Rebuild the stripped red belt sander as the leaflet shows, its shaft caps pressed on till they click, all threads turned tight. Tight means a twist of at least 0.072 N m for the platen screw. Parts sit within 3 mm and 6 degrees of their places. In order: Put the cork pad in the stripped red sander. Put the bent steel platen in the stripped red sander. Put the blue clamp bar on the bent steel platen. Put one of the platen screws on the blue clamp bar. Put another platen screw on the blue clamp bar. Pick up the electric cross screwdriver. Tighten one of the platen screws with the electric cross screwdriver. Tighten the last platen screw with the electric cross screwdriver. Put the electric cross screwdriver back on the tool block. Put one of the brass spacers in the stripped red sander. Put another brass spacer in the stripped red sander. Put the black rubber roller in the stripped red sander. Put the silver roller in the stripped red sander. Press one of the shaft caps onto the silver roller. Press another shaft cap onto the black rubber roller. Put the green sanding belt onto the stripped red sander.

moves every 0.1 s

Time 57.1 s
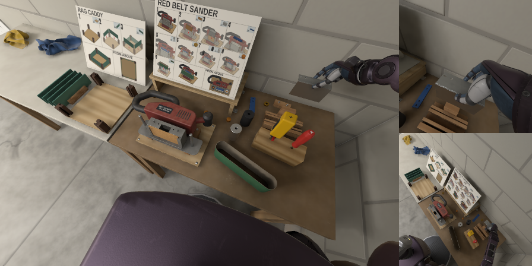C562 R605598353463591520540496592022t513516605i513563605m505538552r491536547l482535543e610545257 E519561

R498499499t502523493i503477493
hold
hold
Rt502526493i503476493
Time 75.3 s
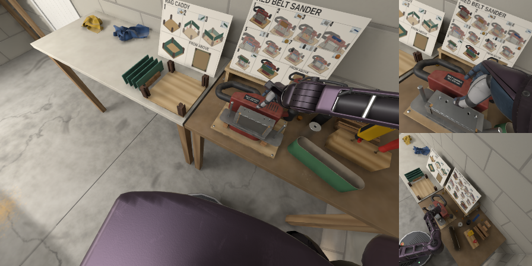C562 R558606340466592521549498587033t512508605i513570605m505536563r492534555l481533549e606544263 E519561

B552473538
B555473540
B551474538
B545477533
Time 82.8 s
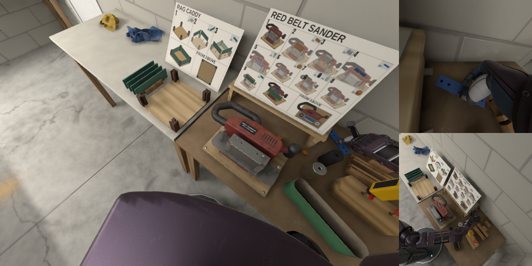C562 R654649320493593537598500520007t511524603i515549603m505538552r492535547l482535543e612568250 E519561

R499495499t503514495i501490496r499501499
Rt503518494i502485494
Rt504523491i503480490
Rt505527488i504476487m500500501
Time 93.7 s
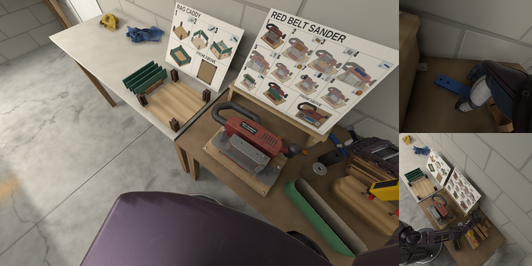C562 R658655319492594533597500525023t513515590i514563591m505537562r492534555l482532550e609573254 E519561

R499499499499498500500t500499500i500502500r499500500
Rt500499500
R498500500499499500500r500500501
R497504500
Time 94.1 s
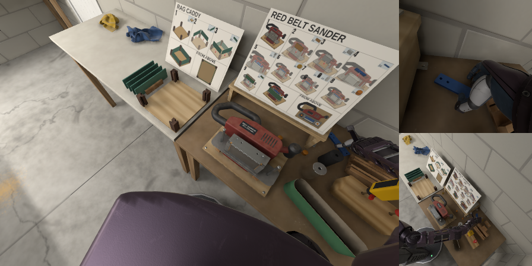C562 R659655319491594532596500527024t513514590i514565591m505537562r491534555l482533550e609573254 E519561

R497508502
R498511503
R497511503
R498507502
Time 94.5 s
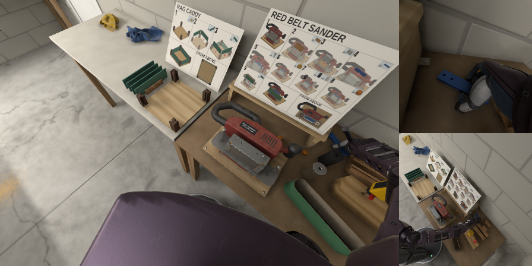C562 R658659320491594531596500527024t513514590i514565591m505537562r492534556l482533550e605577257 E519561

hold
hold
Rt501505500i501495500
Rt501509500i500495500
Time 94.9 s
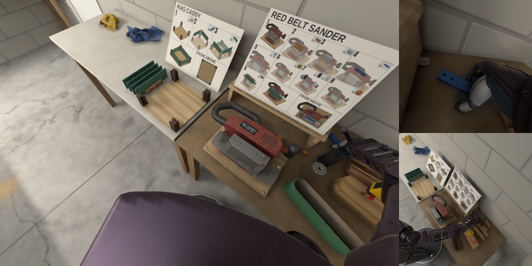C562 R658660320491594531596500527021t514516590i514563591m505537562r492534556l482533550e605579258 E519561

Rt501509499i501492498m500500498r500500498l501500498
Rt501513496i502488495m500500497
Ri502490496r500500497
Rt500506498i501494498m500500497l500500498
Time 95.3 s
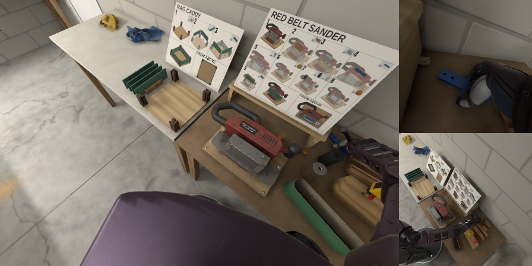C562 R658660320491595531596500527012t514523590i515558590m505537559r492534553l483533548e604579258 E519561

Rt500508497i501492498r500500498
Rt500509497i501490497m500500497r500500498l500500498
Rt501510497i502489497r500500498l500500498
R498497499t501511496i502488496m500500498r500500498
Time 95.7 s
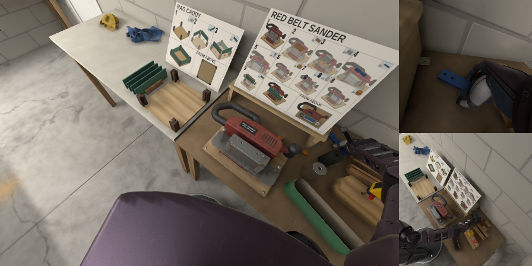C562 R658660320491594531596500527012t514523590i515557591m505537556r492534551l482533545e605579258 E519561

R498491499t501512495i502487495m500500498r500500498l500501498
R498485500t502513494i502487494m500500498r500500498
R498480499t501514494i502486494m500500498r500501498
R498479499t502516493i503485493m500501498l500501499
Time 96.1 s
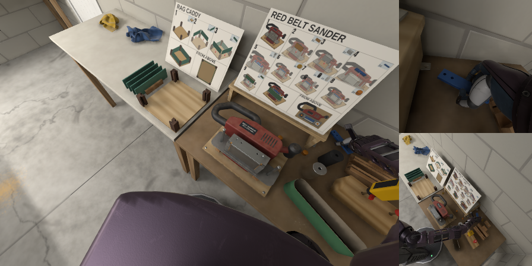C562 R658654320491595531596500527012t515523590i514557591m505537554r492534548l482534544e608574255 E519561

R499484499t501518491i503483491
R499490499500499500500t502520490i504481490r500501499
R498495499t502521489i504480489
R498497499t502522488i504480488
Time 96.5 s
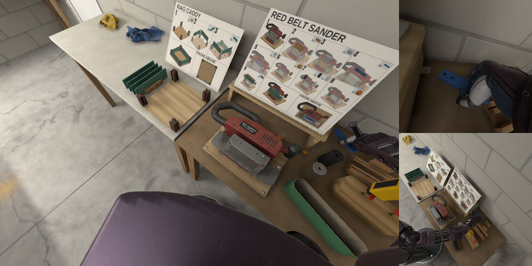C562 R658650320491595531596500527012t515523591i514557591m505538553r492535548l482535543e610570253 E519561

Rr499501499
Rt502521489i504480489
Rt502520490i502481489
hold
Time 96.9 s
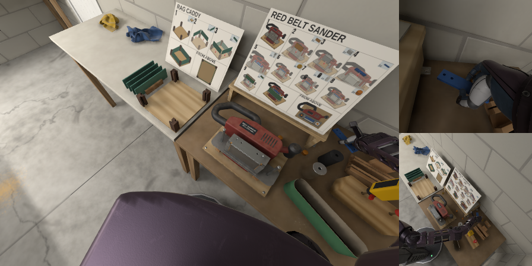C562 R658650320491595531596500527012t515523591i516557592m505538553r491536547l482535543e610570253 E519561

Rt502519490i503482490
hold
R498496499t502517491
R498481499i498483490
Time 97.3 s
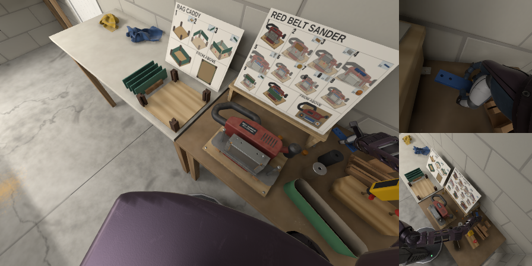C562 R658650320491595531596500527012t515523591i520557592m505538553r491536547l482535543e610570253 E519561

R499464499
R499451499
R498445499500499500500
R498441499t503516492i500484491
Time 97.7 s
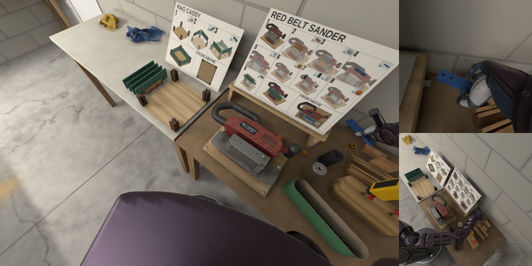C562 R658629320491594532596500528012t514523591i518557592m505538553r491536547l482535543e615559245 E519561

R498440499
R498441499500499500500
R498440500e502477486
R495442500500498500500e501477487
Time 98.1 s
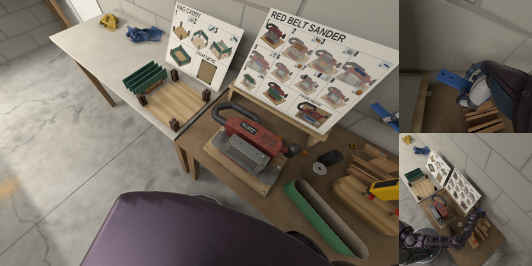C562 R658605320491594532596499529012t515523591i518557592m505538553r491536547l482535543e617549237 E519561

R491442501500498501500
R483444501500496501500
R474448502500494501500
R464456504500492500500
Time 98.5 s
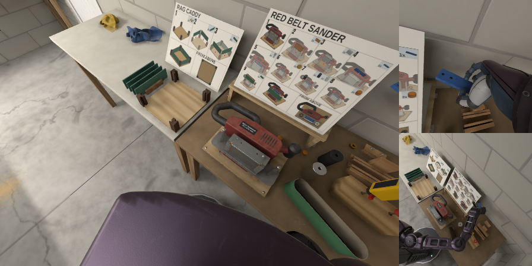C562 R650583321488594531594500535012t515523591i518557592m505538553r491536547l482535543e617542233 E519561

R455465506500490500500
R447477507499489501500e499491497
R443487507499488501500t503516492e499493499
R442494507500488501500e499494501
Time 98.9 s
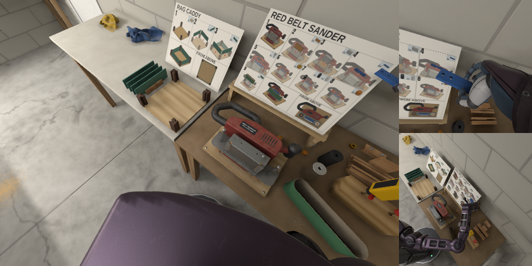C562 R629575323484594529587500549012t516523591i518557592m505538553r491536547l482535543e617539231 E519561

R442498507500488501500
R441503508500488501500
R441508508500488501500
R442515507499489502500
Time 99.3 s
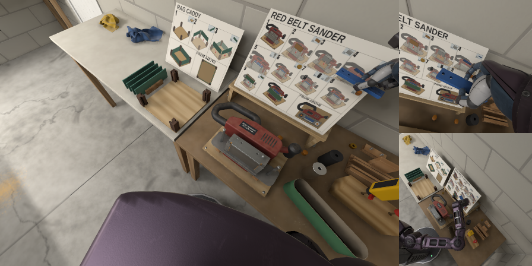C562 R605576326478594526578501563012t516523591i518557592m505538553r491536547l482535543e616537234 E519561

R446521507499491501500e497499518
R450529506500493501500e496501521
R454535505500494501500t503516493e496504522
R458541504500495501500
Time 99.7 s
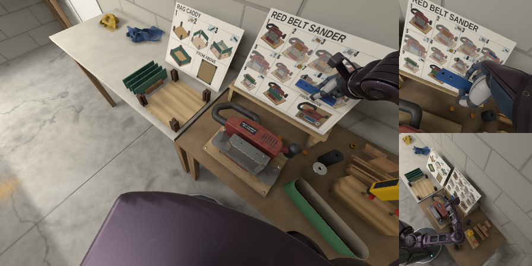C562 R585589329475594523571502570012t516523591i518557592m505538553r491536547l482535543e615538243 E519561

R462543505500496501500
R466540504500496501500
R472534503500497500500
R480524501
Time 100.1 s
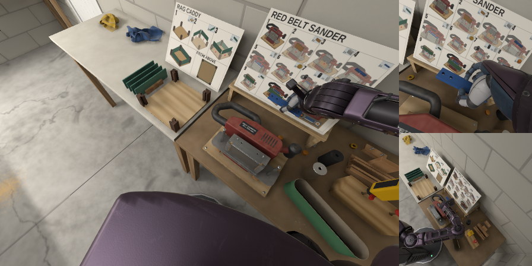C562 R572605330474594521568503573012t516523591i518557592m505538553r491536547l482535543e612544254 E519561

R487514500500499500500
R493506500
R496502500
Rt504516493
